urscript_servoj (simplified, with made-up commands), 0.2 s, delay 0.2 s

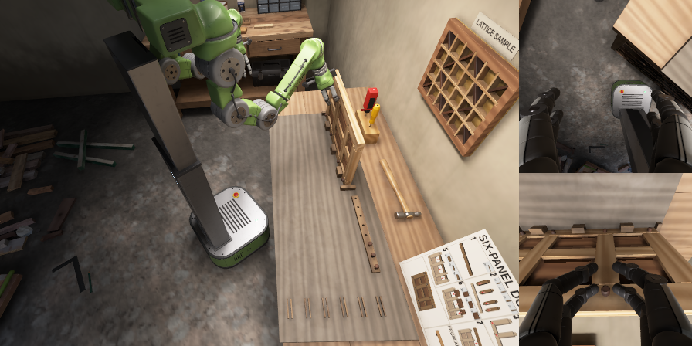R joints -4 1 40 87 112 137 69, 570 -230 261, 34 -25 -91, 57 82 0, 20, tips 18 -18 146, 18 18 147, -18 18 146, -18 -18 146. L joints 19 -33 88 58 61 -149 132, 426 315 230, 0 0 -100, 0 -100 0, 126, tips 18 74 147, 18 -74 147, -18 -74 147, -18 74 147. Torso joints 816. Base. Camera -219 -873 989, 31 54 -78, 81 -58 -8
right: servoj([-0.0712, 0.0145, 0.6997, 1.5211, 1.9463, 2.3973, 1.2083])
right: rq_move(215)
right: set_thumb([0.018, -0.018, 0.146])
right: set_index([0.018, 0.018, 0.147])
right: set_middle([-0.018, 0.018, 0.146])
right: set_ring([-0.018, -0.018, 0.146])
left: servoj([0.3277, -0.5716, 1.5417, 1.0068, 1.0667, -2.6041, 2.3096])
left: rq_move(0)
left: set_thumb([0.018, 0.074, 0.147])
left: set_index([0.018, -0.074, 0.147])
left: set_middle([-0.018, -0.074, 0.147])
left: set_ring([-0.018, 0.074, 0.147])
set_torso([0.816])
set_base([0.000, 0.000, 0.0000])

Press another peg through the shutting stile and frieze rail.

right: servoj([0.0420, -0.1499, 0.8965, 1.6107, 1.9044, 2.5312, 0.9069])
right: set_thumb([0.018, -0.017, 0.147])
right: set_middle([-0.018, 0.019, 0.146])
left: servoj([0.3269, -0.5734, 1.5428, 1.0079, 1.0666, -2.6043, 2.3105])
set_base([0.000, 0.000, -0.0001])
